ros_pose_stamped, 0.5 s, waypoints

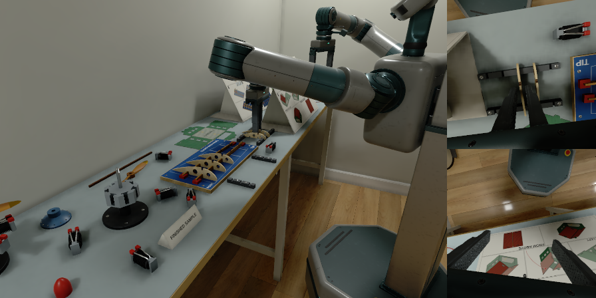R 443 -100 189, 0 0 -100, 0 100 0, 128. L 466 292 33, 0 0 -100, -34 94 0, 18. Base. Camera -282 1116 433, 69 -60 -40, -66 -75 -2
right_pose: {position: {x: 0.4427, y: -0.1001, z: 0.1887}, orientation: {x: 0.000, y: -1.000, z: 0.001, w: 0.002}}
right_gripper: {position: 0.1280}
left_pose: {position: {x: 0.4663, y: 0.2922, z: 0.0329}, orientation: {x: -0.174, y: 0.985, z: 0.000, w: 0.002}}
left_gripper: {position: 0.0184}
base: {forward: 0.0000, left: 0.0000, turn_left: 0.000}

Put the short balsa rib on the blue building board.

right_pose: {position: {x: 0.4425, y: -0.1001, z: 0.1888}, orientation: {x: 0.000, y: -1.000, z: 0.001, w: 0.001}}
left_pose: {position: {x: 0.4662, y: 0.2917, z: 0.0294}, orientation: {x: -0.174, y: 0.985, z: -0.001, w: 0.003}}
left_gripper: {position: 0.0004}
base: {forward: 0.0000, left: -0.0001, turn_left: 0.000}
